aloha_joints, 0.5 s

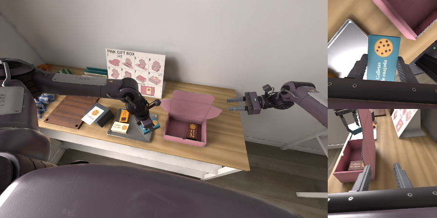R joints 76 45 -96 47 -64 69 8, 574 -251 1046, 0 91 -40, 100 0 0, 45. L joints 89 51 -111 119 -61 -14 104, 404 153 969, 11 -13 -98, -76 -65 0, 56. Torso joints 855. Base. Head 12 55. Camera 127 14 1555, 56 12 -82, 21 -98 0
[1.555, 0.883, -1.943, 2.072, -1.060, -0.238, 1.822, 0.51, 1.321, 0.791, -1.673, 0.818, -1.115, 1.212, 0.137, 0.41, 0.855, 0.000, 0.000, 0.000, 0.210, 0.959]

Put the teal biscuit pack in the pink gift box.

[1.532, 0.664, -1.866, 1.992, -1.166, -0.292, 2.367, 0.46, 1.323, 0.791, -1.674, 0.818, -1.116, 1.213, 0.137, 0.41, 0.854, 0.000, 0.000, 0.000, 0.210, 0.959]
